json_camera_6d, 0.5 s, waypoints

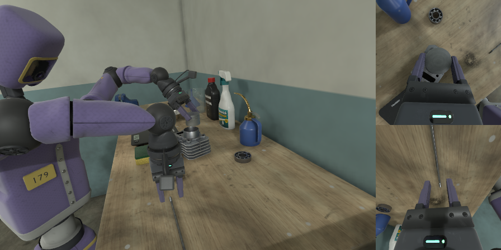R -38 156 443, 10 94 33, -96 17 -22, 32. L 14 -37 682, 64 77 -7, -49 34 -80, 51. Camera 345, -10 -94 -33
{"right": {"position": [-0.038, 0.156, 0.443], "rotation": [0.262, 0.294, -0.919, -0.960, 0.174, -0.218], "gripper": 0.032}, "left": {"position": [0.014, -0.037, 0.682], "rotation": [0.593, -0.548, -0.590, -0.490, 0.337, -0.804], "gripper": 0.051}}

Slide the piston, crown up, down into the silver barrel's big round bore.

{"right": {"position": [-0.037, 0.156, 0.442], "rotation": [0.264, 0.292, -0.919, -0.959, 0.178, -0.219], "gripper": 0.032}, "left": {"position": [0.004, -0.026, 0.695], "rotation": [0.591, -0.543, -0.597, -0.500, 0.334, -0.799], "gripper": 0.041}}
